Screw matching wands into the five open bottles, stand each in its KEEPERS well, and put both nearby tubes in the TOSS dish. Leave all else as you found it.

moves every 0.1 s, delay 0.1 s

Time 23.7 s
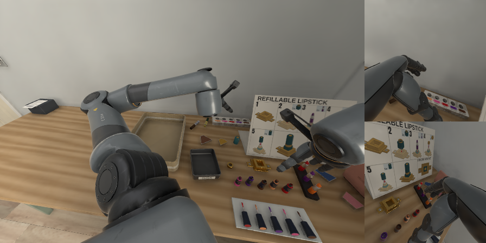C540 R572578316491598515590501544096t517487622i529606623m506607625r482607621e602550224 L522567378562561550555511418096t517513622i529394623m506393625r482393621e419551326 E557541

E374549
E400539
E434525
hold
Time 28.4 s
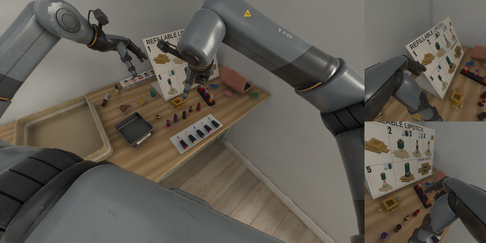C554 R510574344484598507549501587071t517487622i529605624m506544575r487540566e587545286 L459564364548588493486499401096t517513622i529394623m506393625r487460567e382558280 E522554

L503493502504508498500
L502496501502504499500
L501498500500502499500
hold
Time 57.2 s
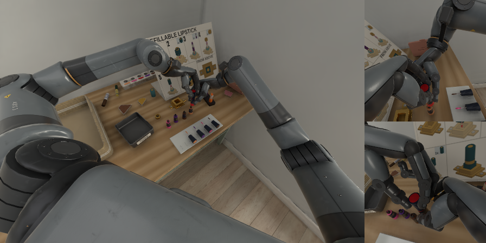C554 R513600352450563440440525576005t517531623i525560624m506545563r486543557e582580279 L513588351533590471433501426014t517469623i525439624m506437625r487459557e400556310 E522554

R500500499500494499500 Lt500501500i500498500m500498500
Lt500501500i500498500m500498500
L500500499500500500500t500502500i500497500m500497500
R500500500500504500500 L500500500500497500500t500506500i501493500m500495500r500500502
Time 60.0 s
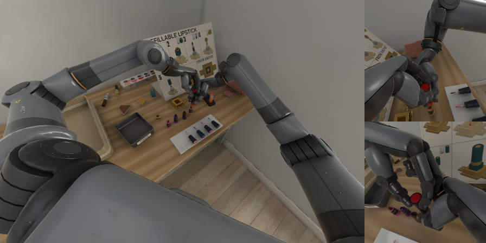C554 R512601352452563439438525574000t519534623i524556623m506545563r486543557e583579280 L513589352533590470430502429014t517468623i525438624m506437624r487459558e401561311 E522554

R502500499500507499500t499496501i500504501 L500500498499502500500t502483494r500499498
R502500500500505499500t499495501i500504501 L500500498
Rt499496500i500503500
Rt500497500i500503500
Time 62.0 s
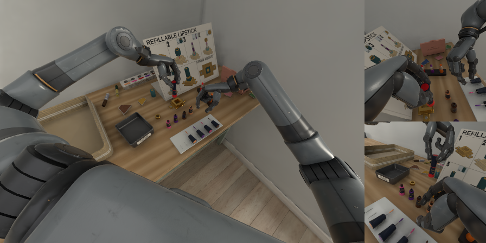C554 R523600338468590470416488552014t517525623i525567625m506544575r487540567e597587265 L485580359536591478438506422013t518467623i525438624m506437624r487458556e389560295 E522554

R496504475521483499500 L443491522504481501500e485502470
R492504476522483499500 L444491522504479501500t500484494i499508497r500499500e488501473
R489506476522482500500 L446493524504478501500
R488507477522483500500 L447494526505478501500
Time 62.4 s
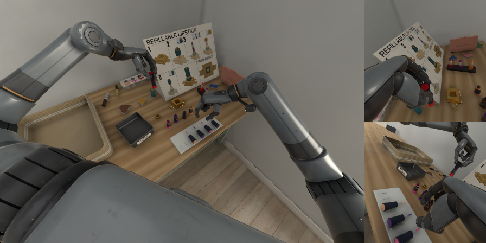C554 R521602328474596494406476522014t517525623i525567625m506544575r487540567e600593257 L462576370539592495464511407013t517467623i525438624m506437624r486457556e383561283 E522554

R488507477522483499500 L451497531505477501500
R488507477522483499500 L460502535505476501500
R489508477523483500500 L469509542506475501500
R489508477523483500500 L477515549506475501500
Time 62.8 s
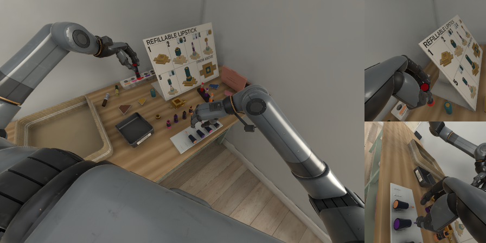C554 R516605319472594522404474488014t517525623i525567625m506544575r487540567e602597248 L444577386536592516498518402013t516468623i525438624m506437624r486457556e382559280 E522554

R490507479520484499500 L484518552507475500500
R491507481518485499500e502502492 L486520553507475500500e513485530
R493505486514489500500e502505488 L486521551507476501500e516505534
L488521545507478501500e518522531
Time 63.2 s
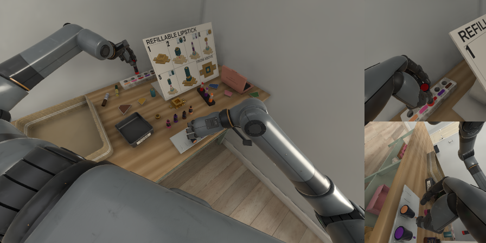C554 R511607312467585540409482462014t517525623i525567625m506544575r487540567e603599242 L436585409526590535532526409013t516468623i525438624m506437624r486457556e387553293 E522554

L492523535506483501500
R500501500500500500500 L496525525504488501500
L499520514502493500500
L500509505t503483495
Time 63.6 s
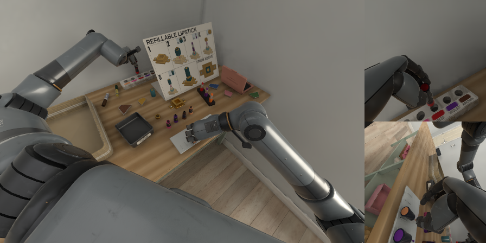C554 R511608311466585541410483461014t517525623i525567625m506544575r487540567e603600241 L434595421518588544548531418013t516468623i525438624m506437624r486457556e393563301 E522554

hold
L501500500
hold
hold
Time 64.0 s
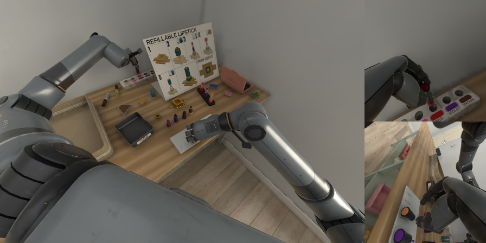C554 R511608311466585541410482461014t517525623i525567625m506544575r487540567e603600241 L434595421518588545549532419013t517467623i525438624m506437624r486457556e393563301 E522554

hold
hold
R500502500 L500501500501500501500
R501505500 L500504500
R501510500500499500500 L501507501
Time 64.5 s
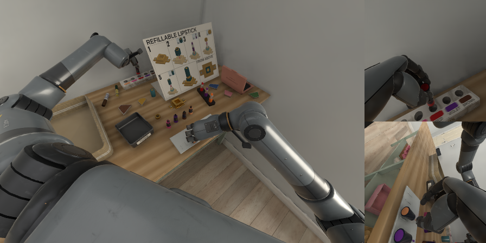C554 R511609311466585541410482461014t517525623i525567625m506544575r487540567e603600241 L434596421517587545548533419013t517467623i525438624m506437624r486457556e393564301 E522554

R501513500 L501508501501499501500
R501514500 L501508501
R501514500t500502500i500498500 L500508500500500501500
R500511500t500505500i500496500 L501506499
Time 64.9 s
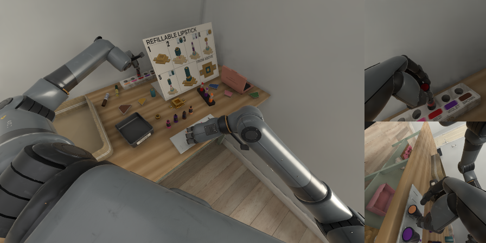C554 R511614311466585540410482460014t517525623i525567625m506544575r487540567e602601239 L434599422516587546549534420013t517467623i525438624m506437624r486457556e394565301 E522554

R500507500 L501504498
R500504500i500496500 L500501499497500498500
Rt500503500i500496500 L498500502495500496500
Rt501501500i500498500 L496499505492500494500
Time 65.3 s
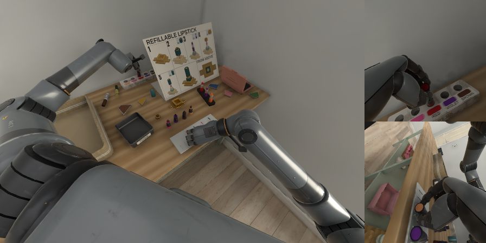C554 R511617312466585541410482460008t516529623i525564625m506544575r487540567e602602238 L434601421517588544549531418013t517467623i525438624m506437624r486457556e395566302 E522554

Rt501506499i499494498m500499498r500500498 L495500507490500493500
Rt502511497i499489496m500500497r500500497 L495500508490500492500
Rt502513496i499487495 L495502507491500493500
Rt502512497i499489496m500500497r500500497 L496504505493500495500
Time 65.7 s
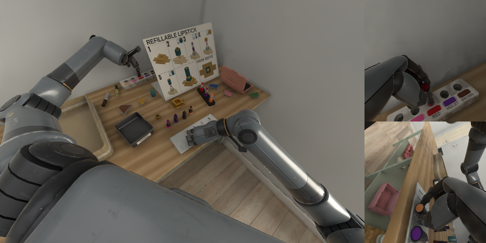C554 R512617312466585541410483460006t516530623i525562624m506544573r487540565e602602238 L432601424527591531551513415013t517467623i525438624m506437624r486457556e398566306 E522554

Rt502506499i500493498m500500497r500500497 L497506504496500496500
Rt502505499i499495499m500500497r500500497 L497506503498500498500
Rm500500497r500500497 L499505501
Rm500500497r500500497 L500504500
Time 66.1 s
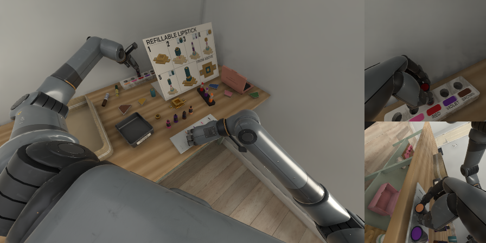C554 R512617312466585541410483460006t516530623i525562625m506544570r487540561e602602238 L431604425531592525552506415013t517467623i525438624m506437624r486457556e400567308 E522554

Rm500500497r500501498
hold
hold
R500496500m500500499r500501499 Lt500492498i500504499m500505498
R500491500499500500500 L500500501499501500500t499500500i500501500m500501500
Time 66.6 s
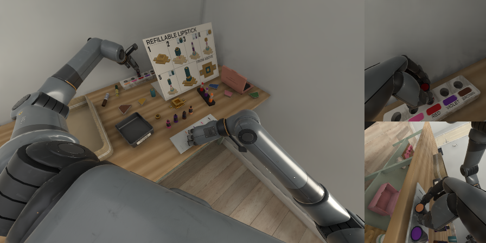C554 R512617312466585540410482460006t516530623i525562625m506544566r487541559e602602238 L431604425531592525552506415013t517467623i525438624m506437624r486457556e400567308 E522554

R500486502497502501500 L499500501499502500500t500501500i500499500m500499500
R500482505495505502500 L499501500500503500500t500501500i500498500m500498500
R500480508492508503500 L500501500t500501500i500497500m500497500
R500480511489511505500 L500499500500501500500t500502500i500497500m500497500
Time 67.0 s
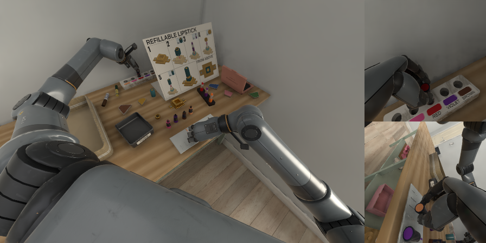C554 R512610313466586537408479466006t516530623i525563625m506544566r487542558e602600242 L431604425532592523549505413018t517470623i525436624m506436624r486457556e400568308 E522554

R500482515486515507500 L500497500t500508500i501493500m500494500r500501504
R501483518484518508500 L500494500i500495500r500503506
R501485518483518508500 L502488497m500496500r500503507
R501486517483518508500 L504483492500499500500i500498500r500501506
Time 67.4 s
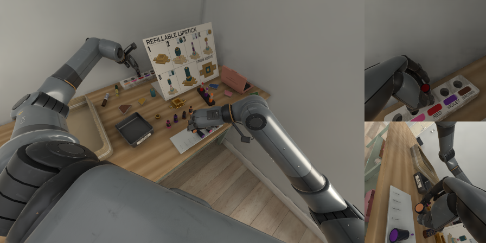C554 R512603319465590525407465495006t516530623i525563625m506544566r487542558e600600245 L431603425532592523549505413030t517477623i526430624m506430624r487459561e399566307 E522554

R501486517483519508500 L507479483500500500500r500500504e490493491
R501486517483519508500 L511475473500502499500r500500503
R501487517483518508500t502506499i499493498 L515476462500504499500
R502488517482518508500t502505499e491503507 L518478453499507500500
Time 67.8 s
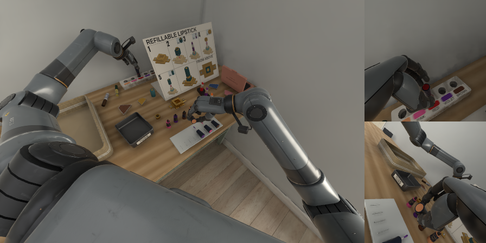C554 R512596327459590512415457531006t516530623i525562625m506544566r487542558e597601249 L435593416533592523548505412033t517478623i526428624m506429624r487460566e392561300 E522554

R502491517482518508500i499494498 L521480449499509499500
R502494518483519508500 L524483448499510499500e483482471
R501496518483519507500t501507499i499493498 L528490450498512499500e486495473
R501498518483519507500t501508498i499492498m500501499r500500499 L531497452498515499500e490508477
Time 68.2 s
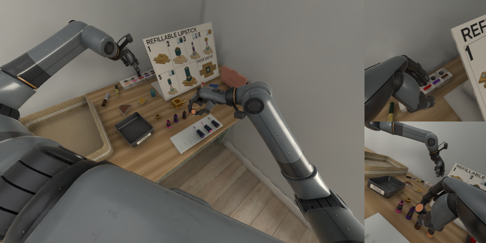C554 R512592334450586500433461564007t517530623i525562625m506544566r487542558e594601252 L445585394536591519536505407033t517478623i526428624m506429624r487460566e385553288 E522554

R501500518483519508500t502510497i499491497m500501498r500501499 L534505455498518498500
R502502517482519508500t502511497i499489496 L537512458498519498500
R502500517482519508500t503512497i499488496 L541512467499519498500
R502501517483519508500t503513496i499487495 L544511478499517499500
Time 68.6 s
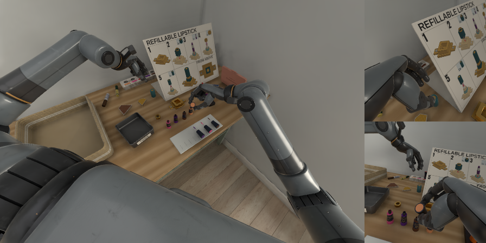C554 R513593342439579493459477588006t516531623i525562625m506545564r486543557e590604254 L460588375541591507511503401033t517478623i526428624m506429624r487460566e383560282 E522554

R501501517483518508500 L546508493499513499500
R501501517482518508500r500500499 L547504506499510499500e516500535
R502502515483519507500t503511497i499489496 L545500517499507498500e523511541
R501503513483518507500t503512497i499488496 L540498522e526517539
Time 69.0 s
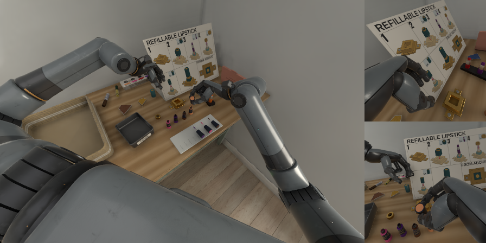C554 R513593349427568491487499599006t516531623i525561624m506545564r486543557e584605257 L480591373543590498492501400033t517478623i526428624m506429624r487460566e389560296 E522554

R500505509484517507500t503513496i499487495 L525498515500501499500
R500506506487515506500t503511497i499489496 L510499505501501500500
R500504502492509503500t503513497i499488496
R500501500497503501500t502508498i499492497
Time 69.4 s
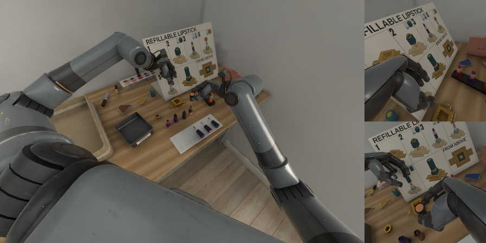C554 R513594353420560495510521597006t516531623i525562624m506545564r486543556e580606258 L489590377543590497490501401033t517478623i526428624m506429624r487460566e394563302 E522554

Rt502505499i499495499
Rr500500501
Rm500500501
R500502500
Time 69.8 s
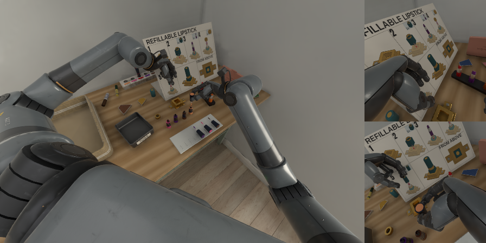C554 R513594353419559495511522597007t517530623i525563625m506545564r486543556e580606257 L489590378543590497490502401033t517478623i526428624m506429624r487460566e394563302 E522554

R499504500
R500504500
R500503500
R500503500
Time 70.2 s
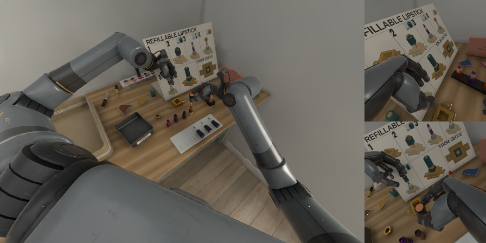C554 R513596353420559495511522597007t517530623i525563625m506545565r486543557e580606257 L489590378543590497490502401033t517478623i526428624m506429624r487460566e394563302 E522554

R500503500
R500504500
R500505499
R500505499
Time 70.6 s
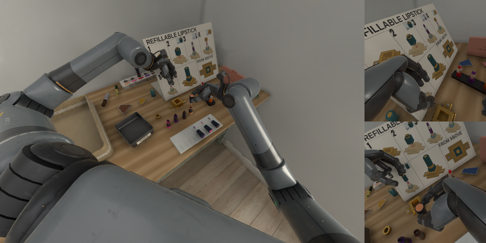C554 R513598353420559495511522597007t517530623i525563625m506545565r486543557e580607256 L489590378543590497490502401033t517478623i526428624m506429624r487460566e394563302 E522554

R500505500
R500506500
R500505500
R500505500
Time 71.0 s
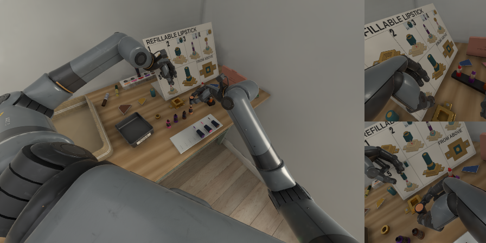C554 R513600353420559495511522597007t517530623i525563625m506545565r486543557e580608255 L489590378543590497490502401033t517478623i526428624m506429624r487460566e394563302 E522554

R500505500
R500505499
R500505499
R501505500
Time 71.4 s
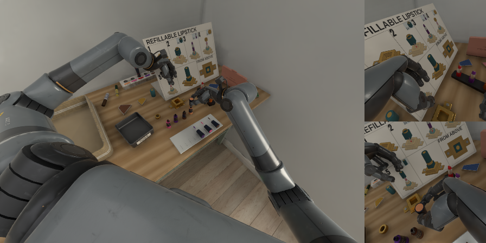C554 R513602353420559495511522597007t517530623i525563625m506545565r486543557e580608254 L489590378543590497490502401033t517478623i526428624m506429624r487460566e394563302 E522554

R501505500
R500505500
R500503500
R500502500
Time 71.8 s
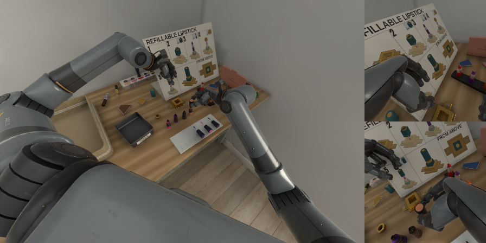C554 R513604353420559495511522597007t517530623i525563625m506545565r486543557e580609254 L489590378543590497490502401033t517478623i526428624m506429624r487460566e394563302 E522554

R500502500
hold
hold
hold
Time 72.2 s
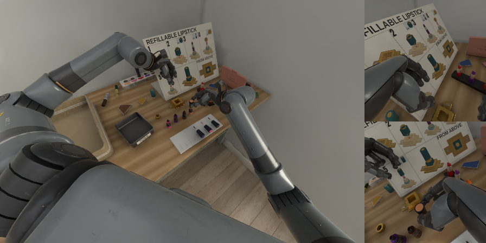C554 R513605353420559495511522597007t517530623i525563625m506545565r486543557e580609253 L489590378543590497490502401033t517478623i526428624m506429624r487460566e394563302 E522554

R500502500t501503499i500497499
R500503500t500501500i500499500
R500503499t500499500i500501500
Rt500498500i500502500
R500501500t500498500i500503500
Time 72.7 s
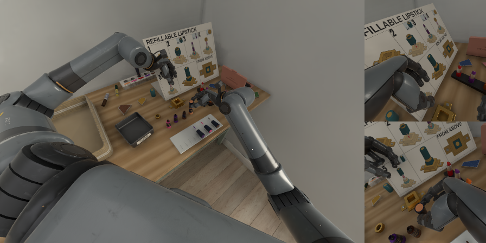C554 R513606353419559495511522597009t517529623i525564625m506545565r486543557e580609253 L489590378543590497490502401033t517478623i526428624m506429624r487460566e394563302 E522554

R500501500t500497500i500503500
R500502500t500495500i500505500m500499504r500499503
R500504500501500499500m500499507r500499505
R499508500m500499507r500499505
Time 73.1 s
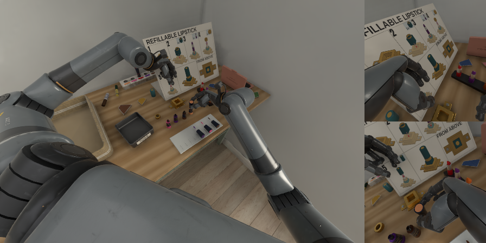C554 R513607353420559496511522597014t516525623i525568625m506544567r487542558e580609252 L489590378543590497490502401033t517478623i526428624m506429624r487460566e394563302 E522554

R499511499501500499500m500500506r500499505
R499513499501500498500r500499504
R500515499t500503500i499496500m500500503r500499504
R500513499501500499500t500505500i499494500
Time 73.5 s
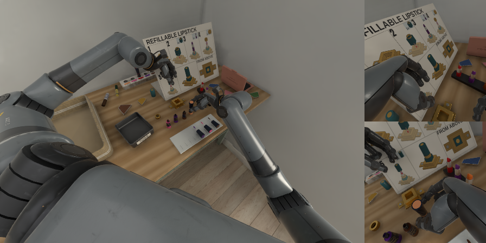C554 R512612353421561496511520597017t516523623i526570625m506544574r487541565e579611251 L489590378543590497490502401033t517478623i526428624m506429624r487460566e394563302 E522554

R499511499501501498500i499494500
R499508500t500504500i499494499
R499505500500500500500t500503500i499494499
R500502500t500503500i499494500
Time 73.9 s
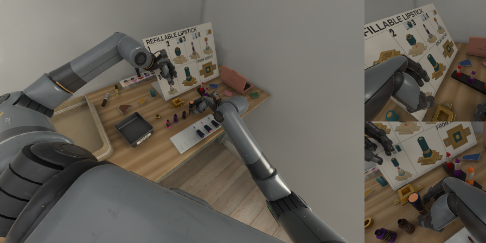C554 R512617353422563498512519597008t517528623i525562625m506544575r487541566e579612249 L489590378543590497490502401033t517478623i526428624m506429624r487460566e394563303 E522554

Rt501502499i500498499
Rt501507498i500494497m500500498r500500498 L504498497500499500500
R500498500t501513496i499489495m500500497r500500497 L508495494500498500500
R501492500t501514496i499488495 L515492490500496500500
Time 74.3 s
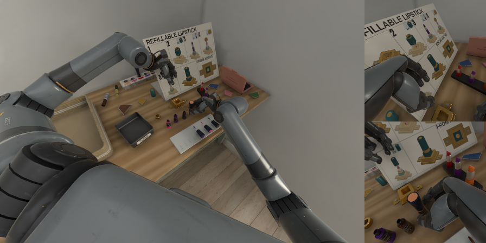C554 R512617353422563497512519597006t517529623i525560624m506544574r487541566e579612249 L490590377543590497491501400033t517478623i526428624m506429624r487460566e395562303 E522554

R501484500i499488496m500500497r500500497 L521490486500495500500
R501477499500502500500t503512497m500500497r500500497 L527486482500494500500
R501473498500505500500m500500497 L531485479500493500500
R501473497500509500500m500500497r500500497 L533483477500492500500
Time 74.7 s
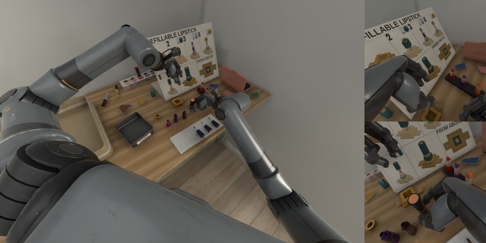C554 R512609353422563499514519597005t515531623i525560624m506544570r487541562e579610251 L500585370543590501499502400033t517478623i526428624m506429624r487460566e400562310 E522554

R502477496500513500500 L532484478500492500500
R503482495500517500500m500500497r500501497 L531485479500493500500e530504524
R504487495500519500500 L527487481500494500500e529504521
R502493497500512500500t504512497m500500497r500501498 L516492489
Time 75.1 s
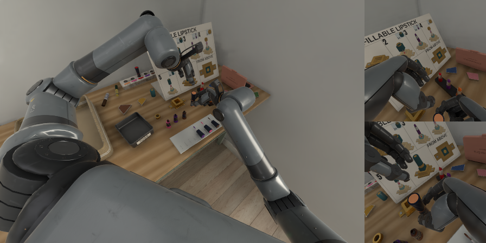C554 R514600351424563516535519592005t515531623i525560624m506544567r487541559e575613249 L513578361543590507511502401033t517478623i526428624m506429624r487460566e412563320 E522554

R500498499500504500500 L505497497
L500500500500500500500
Rm500501498r500501499
hold
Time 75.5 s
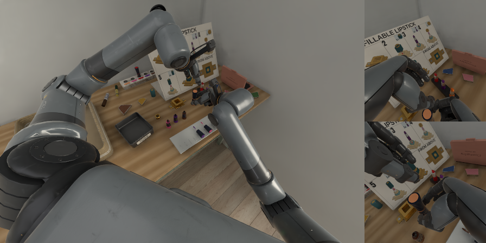C554 R514599351425563522542519589005t516530623i525560624m506544565r487542557e574613249 L516577359543590508513502401033t517478623i526428624m506429624r487460566e414563321 E522554

hold
R499500500e504498502 L498502493500495500500i500499500
R499501501498500500500e508495505 L495505486500489501500t500495499i500501500m500502499r500500499
R499501502497500500500e509493507 L494507481500485501500t500498500m500502500r500500501
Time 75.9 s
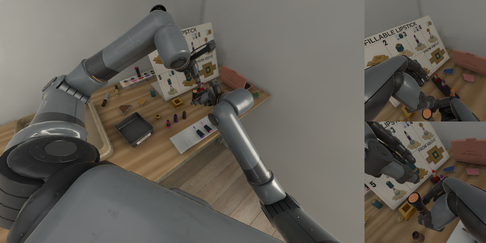C554 R514599351425563521541519589005t516530623i525560624m506545563r486543556e576612250 L515577357542590510518502402033t517478623i526428624m506429624r487460566e415563321 E522554

R499500502497500499500e507493508 L494508480500485501500t500497500i500501500r500499500
Re504496505 L497509486500490500500t501491498i500504499m500504499r500499498
R499500500499500500500 L499511495t500500501i500500501m500501500r500499500
L499513499t499498501i499505501m500504501r500501501
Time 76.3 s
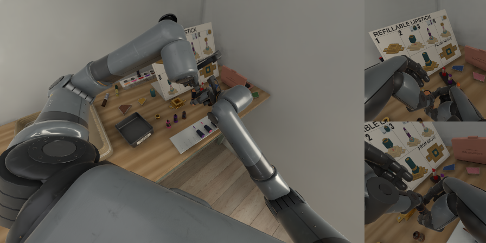C554 R513599352425564519542522588005t516530623i525560624m506545563r486543556e578610252 L513581351540590517535503406023t518471622i526431624m506432624r487459565e417564322 E522554

R500500500 L499513500t499500501i499509501m500503501
L500511500t500496500i499505500m500504500
L501508500t500495500i499506500m500506500
L500505500t500498499i500503499m500502499
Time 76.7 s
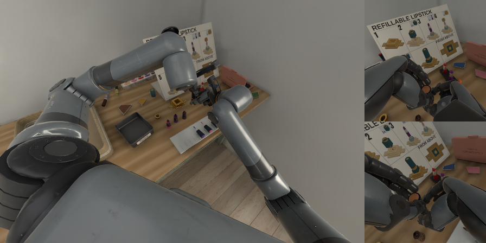C554 R513599352425564519541523588005t516530623i525560624m506545563r486543556e578610252 L513586351539590517535503406018t517471624i525437625m506435625r487460567e416566321 E522554

Lt501493498i500506498m500503498r500499498
Lt501488496i499507497m500505497r500500497
R500500500500499500500 L500500500500501500500t501487496r500500497
R500500501500492500500 L500500500500508500500r500500497
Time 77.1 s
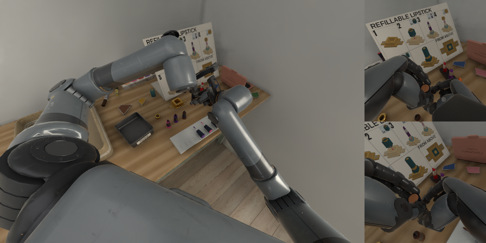C554 R513599352425564519541523588005t516530623i525560624m506545563r486543556e578610252 L513587351539590517535502406015t517469623i525439624m506437624r487460565e416566321 E522554

R500500502500484500500 L500500501500516500500r500500497
R500500504500472500500 L500500501500528500500r500500497
R500501505500462500500 L499500501500538500500t501488496i499507498m500506498r500500497e466492474
R499500506500458500500 L499500502499543500500t502486496i499508498m500507498r500500497
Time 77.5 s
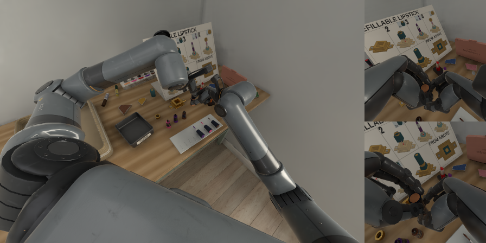C554 R513600352423564494512523597006t516530623i525560624m506545563r486543556e584603259 L513588351542591503504502400014t517469623i525439624m506437624r487460561e404563314 E522554

R498500506500457500500 L500499503499543499500t502484495i499509497m500508497
R498499505500460500500 L500498503500540498500t502483495r500499498e495511492
R498499504500465501500 L500498503500535498500t502487496i499507498m500506498
R497499502500474501500 L501499502500525498500t501496499i500502500m500502500r500500501
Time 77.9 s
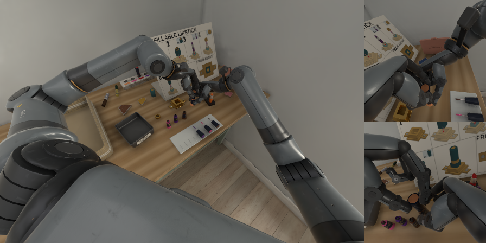C554 R513600353441564451454523586006t516530623i525559624m506545563r486543556e581588275 L513588351536590477445501416014t516468623i525439624m506437624r487459558e402566310 E522554

R498499500500484500500 L501499501500516499500t500501500i500499500m500499500
R499499499500493499500 L500499499500508500500t500501500i500499500m500498500
Re501494503 Lt500502500i500498500m500498500
R501500499500500500500 Lt500502500i500498500m500497500
